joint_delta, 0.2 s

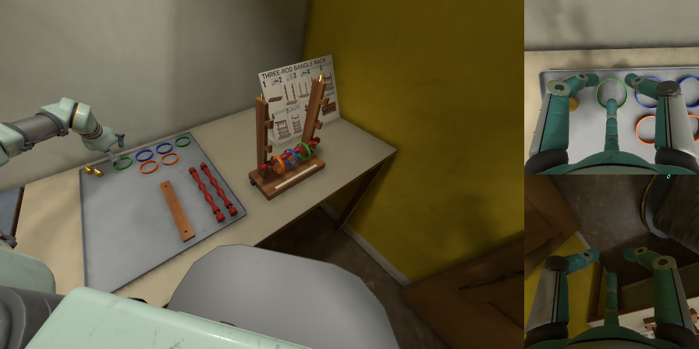R joints 99 106 -88 132 -127 122 85, 233 -479 142, 0 0 -100, 19 98 0, 42, tips 0 -29 147, 25 14 146, -25 14 146. L joints 93 72 -109 65 -120 63 -31, 527 698 66, 33 33 -88, 92 -30 24, 44, tips 0 30 146, 26 -15 147, -26 -15 146. Torso joints 299. Base. Head 12 48. Camera 100 17 552, 65 14 -75, 21 -98 0

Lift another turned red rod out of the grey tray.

R500500500500500500500499i500500500m500500500 L467493503491509466521499i500500500m500500500 B500500500 E499500
